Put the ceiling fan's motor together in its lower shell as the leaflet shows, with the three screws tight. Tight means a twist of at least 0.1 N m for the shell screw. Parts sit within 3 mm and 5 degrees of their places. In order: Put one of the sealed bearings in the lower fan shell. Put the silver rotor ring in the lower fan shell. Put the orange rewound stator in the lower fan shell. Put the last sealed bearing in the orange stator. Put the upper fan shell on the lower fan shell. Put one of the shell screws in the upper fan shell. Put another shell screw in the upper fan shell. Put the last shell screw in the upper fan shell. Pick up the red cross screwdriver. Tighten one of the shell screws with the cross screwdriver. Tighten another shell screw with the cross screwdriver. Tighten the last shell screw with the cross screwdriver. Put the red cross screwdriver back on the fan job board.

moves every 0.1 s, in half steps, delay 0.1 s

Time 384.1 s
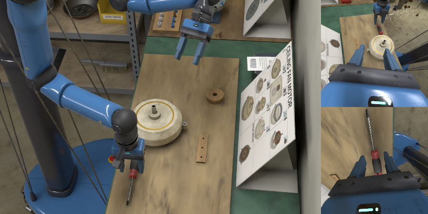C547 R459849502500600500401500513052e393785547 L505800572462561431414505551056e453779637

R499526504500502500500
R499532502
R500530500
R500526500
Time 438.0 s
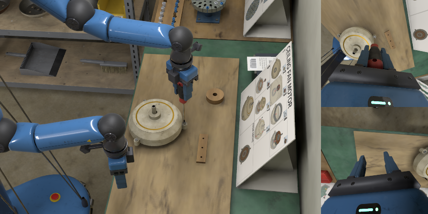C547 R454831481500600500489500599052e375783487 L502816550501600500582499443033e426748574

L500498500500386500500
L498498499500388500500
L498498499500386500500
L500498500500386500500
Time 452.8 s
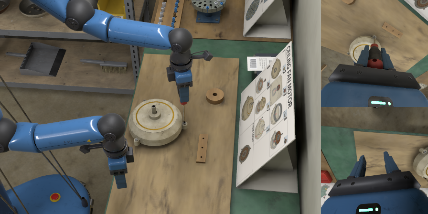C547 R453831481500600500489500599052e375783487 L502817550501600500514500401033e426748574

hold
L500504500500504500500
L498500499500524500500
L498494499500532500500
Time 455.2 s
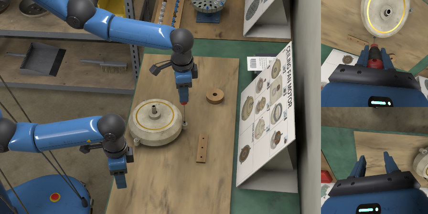C547 R453831481500600500489500599052e375783487 L502817550500600500493500600033e427747574

hold
L500506500500504500500
L500506500500524500500
L498506501500544500500
L498506501500552500500
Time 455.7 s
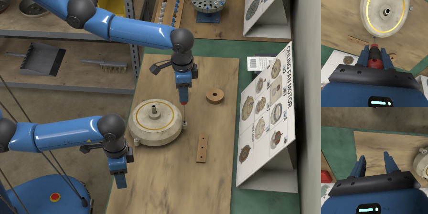C547 R453831481500600500489500599052e375783487 L502817550500600500504500600033e427747574

L500506500500554500500
L500506500502554501500
L500506500501556498500
L499506502501556498500
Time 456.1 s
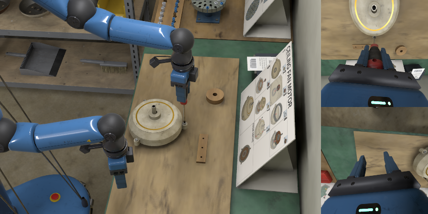C547 R453831481500600500489500599052e375783487 L502817550500600501542499591033e427747574

L500506500500554500500
L500506500500554500500
L500506500500554500500
L500506500501554498500
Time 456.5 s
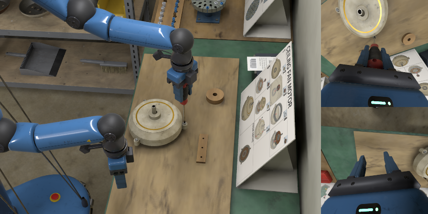C547 R453831481500600500489500599052e375783487 L502817550500600501575500566033e427747574

L498506499501554498500
L500506500500554500500
L500506500500556500500
L500506500500556500500
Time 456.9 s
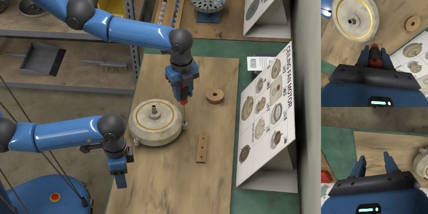C547 R453831481500600500489500599052e375783487 L502817550500600501595499532033e427747574

L500506500500554500500
L500506500501554498500
L498506499501554498500
L500506500500554500500
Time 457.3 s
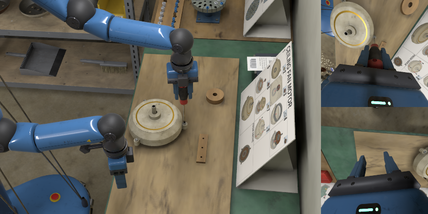C547 R453831481500600500489500599052e375783487 L502817550501600501600499492033e426748574

L500506500500554500500
L500506500500554500500
L500506500500556500500
L500506500500556500500
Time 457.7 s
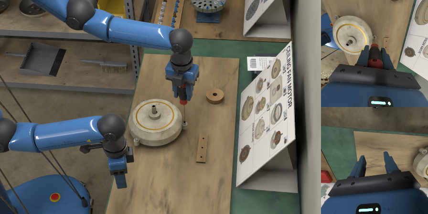C547 R453831481500600500489500599052e375783487 L502817550501600501589500454033e427748574

L498506499500556500500
L498506499500556500500
L498506499500552500500
L498506501498540499500
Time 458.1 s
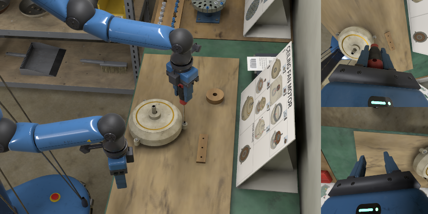C547 R453831481500600500489500599052e375783487 L502817550501600500564500423033e426748574

L498506501498528499500
L500506500500524500500
L500506500500522500500
L500506500500522500500
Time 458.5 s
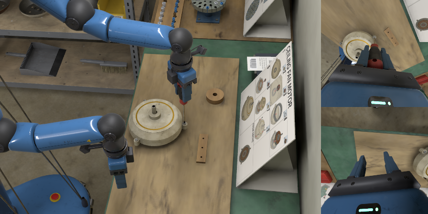C547 R453831481500600500489500599052e375783487 L502817550501600500548499412033e426748574

L500506500500522500500
L498506499500522500500
L500500500500500500500
hold
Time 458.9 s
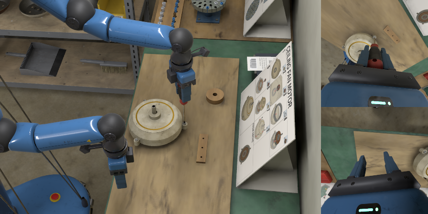C547 R453831481500600500489500599052e375783487 L502817550501600500539499408033e426748574

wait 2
L500500500
hold
L500494500
L500488500
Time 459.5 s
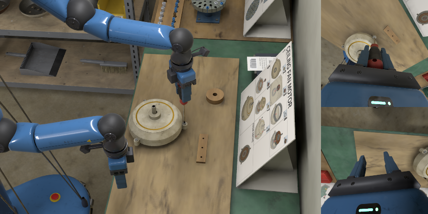C547 R454831481500600500489500599052e375783487 L502817550501600500541499409033e426748574

L503486503500466500500
L507484506500422500500
L509488513500398500500
L508494519500392500500
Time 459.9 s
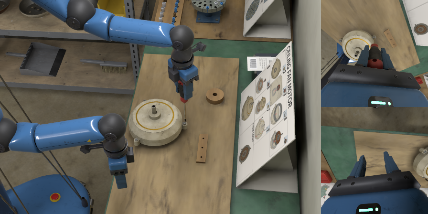C547 R454831481500600500489500599052e375783487 L503814551501600500573499432033e427747575

L506498526499392502500
L503498534499392502500
L500496539500392500500
L495498544500392500500
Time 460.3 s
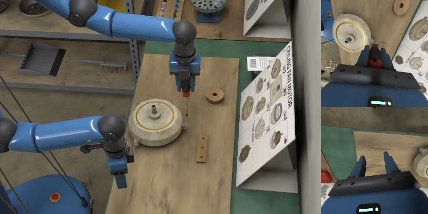C547 R454831481500600500489500599052e375783487 L505814557500600501600500508033e427748578

L487498548500392500500
L481498551500392500500
L475500549500392500500
L467500547499392502500
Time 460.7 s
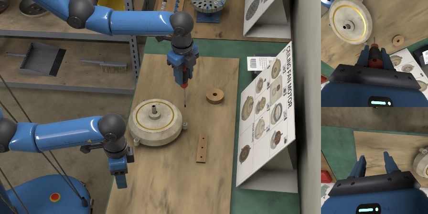C547 R454831481500600500489500599052e375783487 L502813568500600501560499580033e422756584

L460498543499392502500
L454498542500392500500
L450500532500392500500
L445502527499392502500
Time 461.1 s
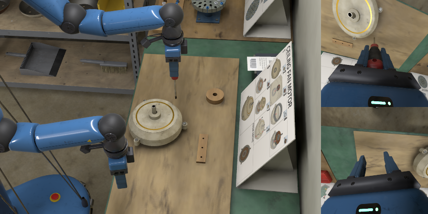C547 R454831481500600500489500599052e375783487 L493813578500600500481500598033e413766589

L445500519499392502500
L446500511499392502500
L448500503499392502500
L451502498500390500500
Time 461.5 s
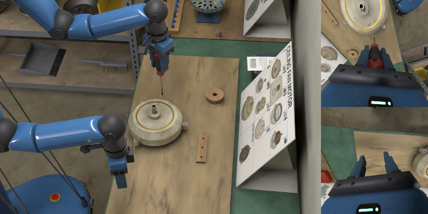C547 R454831481500600500489500599052e375783487 L480813581499600499415500552033e402773591

L456502493500390500500
L461500490499392502500
L470500488499392502500
L476502488500392500500
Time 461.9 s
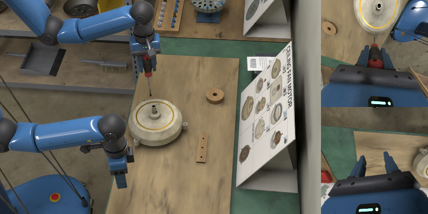C547 R454831481500600500489500599052e375783487 L471814580500600499404500471033e395777591

L482502489500392500500
L490500491500392500500
L495500495499424502500
L499500498499470502500
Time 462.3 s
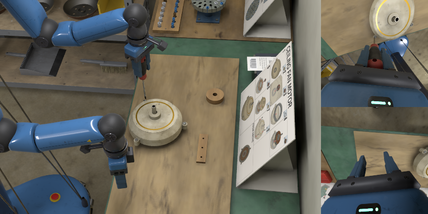C547 R454831481500600500489500599052e375783487 L468814578501600500454500411033e392778591

L501500498500494500500
hold
hold
hold
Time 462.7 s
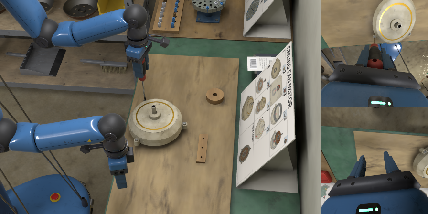C547 R454831481500600500489500599052e375783487 L468814577500600499460500408033e392778591

L498504499
L498508499
L498512499
L500508500
hold
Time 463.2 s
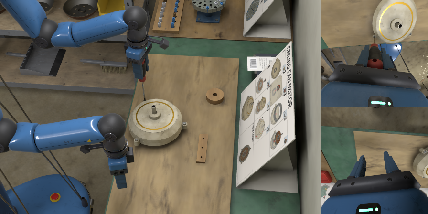C547 R454831481500600500489500599052e375783487 L468816577501600500460500408033e392778591

hold
L500508500498528499500
L500510500498558499500
L500510500498586499500
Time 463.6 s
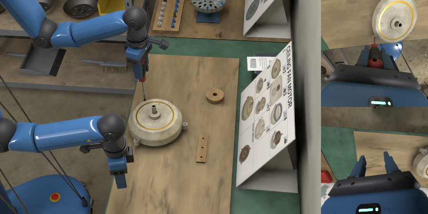C547 R453831481500600500489500599052e375783487 L468816577501600500447500415033e392778591

L500510500500606500500
L500510500500614500500
L500510500500614500500
L500510500500616500500
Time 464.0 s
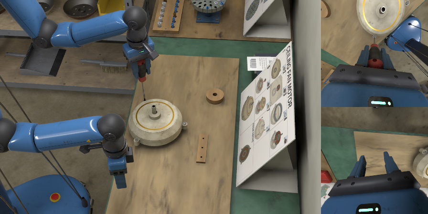C547 R453831481500600500489500599052e375783487 L468816577500600500402500479033e392778591

L500510500500616500500
L501508502500614500500
L501508502500614500500
L502508501500616500500
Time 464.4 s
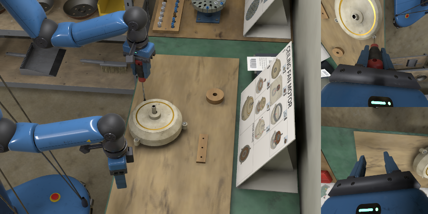C547 R453831481500600500489500599052e375783487 L468816577500600500421500561033e392778591

L500508500500616500500
L500508500500614500500
L500508500500608500500
L500508500500566500500
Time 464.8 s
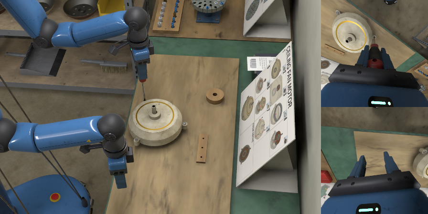C547 R453831481500600500489500599052e375783487 L468816577499600501496499600033e392778590

L499508502500524500500
hold
hold
L502508501500548500500
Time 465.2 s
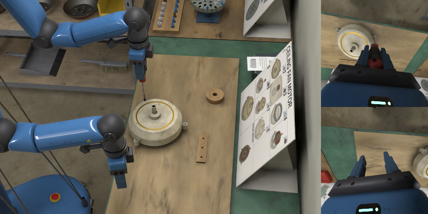C547 R453831481500600500489500599052e375783487 L468816577499600501516499599033e392778590

L502508501500596500500
L500508500501612498500
L499508502499616498500
L501508502500616500500
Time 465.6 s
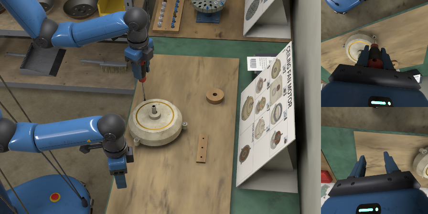C547 R453831481500600500489500599052e375783487 L468816577500600501575499566033e392778590

L502508501500616500500
L502508501501614498500
L500508500501614498500
L500508500501616498500
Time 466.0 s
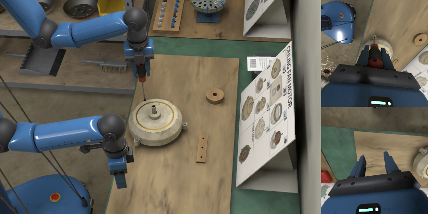C547 R453831481500600500489500599052e375783487 L468816577500600501599500484033e392778590

L502508501500616500500
L502508501500614500500
L502508501498612499500
L500502500498596499500
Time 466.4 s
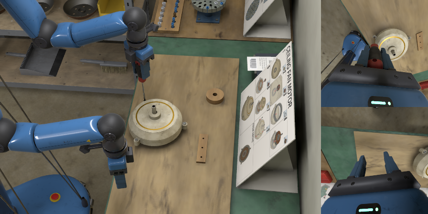C547 R453831481500600500489500599052e375783487 L468816577501600501551500414033e392778591

L500496500500566500500
L500494500500494500500
L500494500498422499500
L500496500498392499500
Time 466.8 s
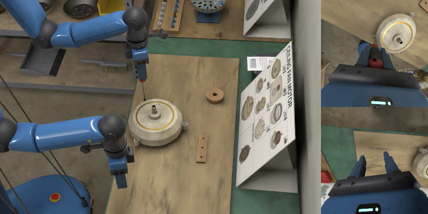C547 R454831481500600500489500599052e375783487 L468816577501600500533500406033e391778591

L500498500500388500500
L500500500500386500500
L500500500500386500500
L500500500499386502500
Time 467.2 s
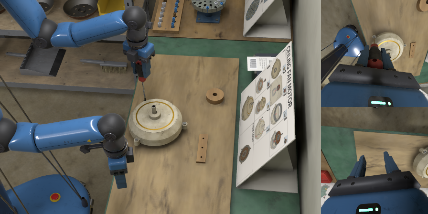C547 R454831481500600500489500599052e375783487 L468816577501600500593499464033e391778590

L500500500499386502500
L500500500500386500500
L498498501500386500500
L498498499500386500500
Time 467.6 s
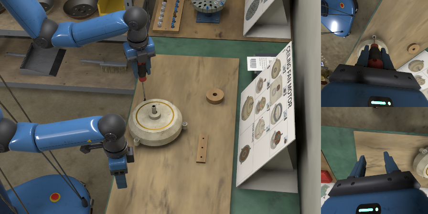C547 R454831481500600500489500599052e375783487 L468816577500600501587500549033e392778590

L500500500500386500500
L500500500500386500500
L500498500500386500500
L500498500498386499500
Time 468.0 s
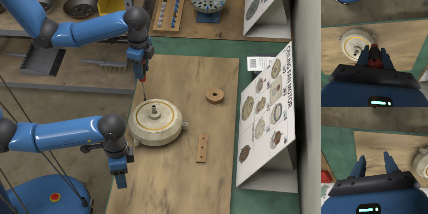C547 R454831481500600500489500599052e375783487 L468816577500600501518499598033e392778590

L498500499498386499500
L498500499499386502500
L500498500499386502500
L500498500500386500500
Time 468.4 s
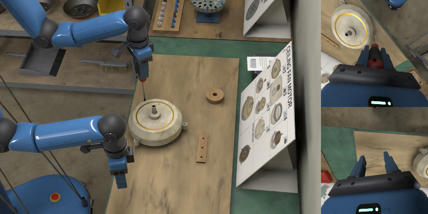C547 R454831481500600500489500599052e375783487 L468816577499600500436500577033e393778591

L500500500500384500500
L498500499500386500500
L498500499500390500500
L500504500500412500500
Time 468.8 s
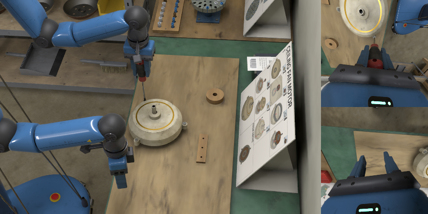C547 R454831481500600500489500599052e375783487 L468816577500600499400500499033e392778591

L500510500500448500500
L500508500500518500500
L500508500500582500500
L500508500500610500500
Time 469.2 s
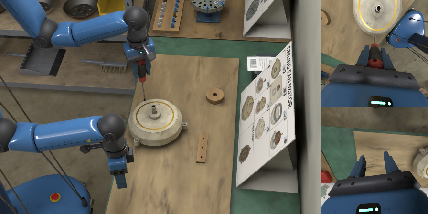C547 R453831481500600500489500599052e375783487 L468816577500600499401500486033e392778591

L500508500500616500500
L499508502500618500500
L499508502500618500500
L499508502500616500500
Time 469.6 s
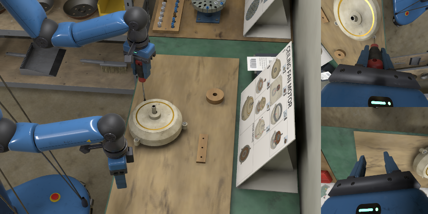C547 R453831481500600500489500599052e375783487 L468816577499600500426500567033e392778591

L500508500500616500500
L500508500500616500500
L500508500501616498500
L500508500501616498500
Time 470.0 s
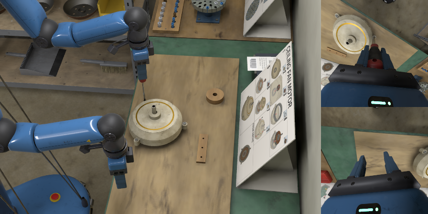C547 R453831481500600500489500599052e375783487 L468816577499600500504500600033e392778590

L502508501500618500500
L502508501500618500500
L502508501500616500500
L500508500501616498500
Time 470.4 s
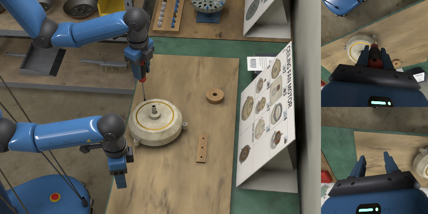C547 R453831481500600500489500599052e375783487 L468816577500600501579500561033e392778590

L500508500499618498500
L502508501498618499500
L502508501500618500500
L500508500501616498500
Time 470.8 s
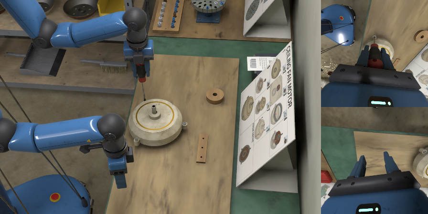C547 R453831481500600500489500599052e375783487 L468816577500600501597500477033e392778590

L500508500499616498500
L502508501498616499500
L502508501500608500500
L500508500500568500500
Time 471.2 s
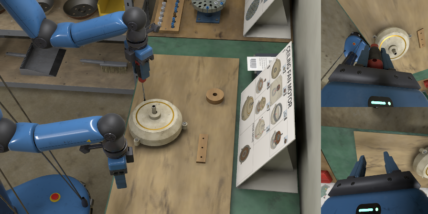C547 R453831481500600500489500599052e375783487 L468816577501600500546500411033e392778591

L500508500498526499500
hold
hold
L500502500500524500500
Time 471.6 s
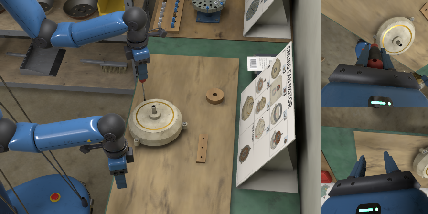C547 R453831481500600500489500599052e375783487 L468816577501600500527500404033e391778591

L501496498500534500500
L500494500500482500500
L500496500500418500500
L498498499500392500500
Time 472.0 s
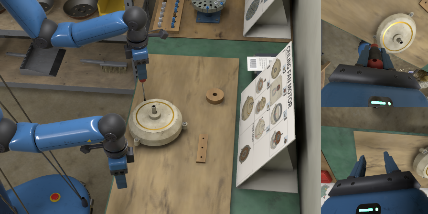C547 R454831481500600500489500599052e375783487 L468816577501600500533500406033e391778591

L498498499500388500500
L500498500500386500500
L500498500500386500500
L500500500500386500500
